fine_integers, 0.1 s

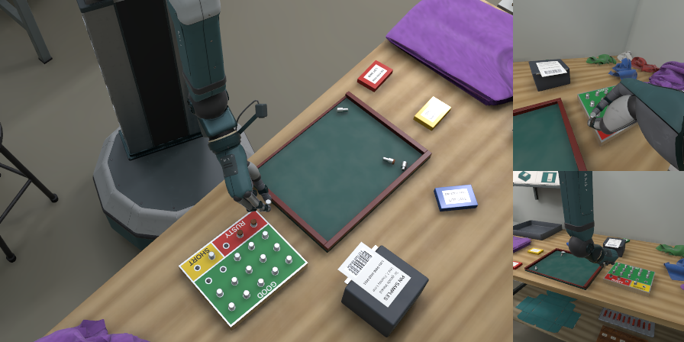R 616 84 80, 31 45 -84, 87 -49 5, 1, tips 14 35 124, 16 57 126, 7 44 66. Camera 1164 -145 1133, -50 19 -84, 38 93 -1
61624,8359,7970,-24044,-14281,-7567,92,1435,3480,12434,1633,5729,12566,652,4414,6604

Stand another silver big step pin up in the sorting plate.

65755,2059,7592,-24997,-12130,-8077,0,1535,4480,12134,1733,4729,12266,652,4514,6404
